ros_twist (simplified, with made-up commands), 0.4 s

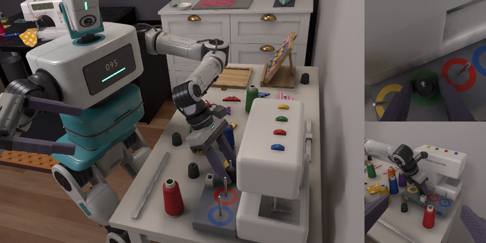R 316 -280 307, 64 66 -40, 69 -72 -7, 128. L 566 -12 62, 47 2 -88, 5 -100 0, 46. Base. Camera 900 -585 703, -53 63 -56, 80 59 -11

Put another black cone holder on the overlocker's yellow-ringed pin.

right_twist: {linear: {x: 0.000, y: 0.000, z: 0.000}, angular: {x: 0.00, y: 0.00, z: 0.00}}
right_gripper: {position: 0.128}
left_twist: {linear: {x: -0.007, y: -0.005, z: 0.089}, angular: {x: 0.01, y: -0.03, z: 0.02}}
left_gripper: {position: 0.046}
cmd_vel: {linear: {x: 0.000, y: 0.000}, angular: {z: 0.000}}
